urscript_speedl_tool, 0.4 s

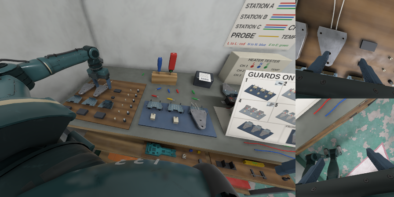R 434 342 36, 0 100 0, 87 0 -49, 110. L -289 380 528, 0 100 1, 98 0 -21, 79. Base. Head 29 43. Camera 452, 0 68 73, 100 0 0

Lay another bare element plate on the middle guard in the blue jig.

speedl(in_tool([0.000, 0.000, 0.000, 0.00, 0.00, 0.00]), a=5) # right
rq_move(0) # right
speedl(in_tool([0.016, -0.103, 0.049, 0.01, -0.01, 0.02]), a=5) # left
rq_move(72) # left
set_base([0.000, 0.000, 0.000])
set_head([0.00, 0.00])
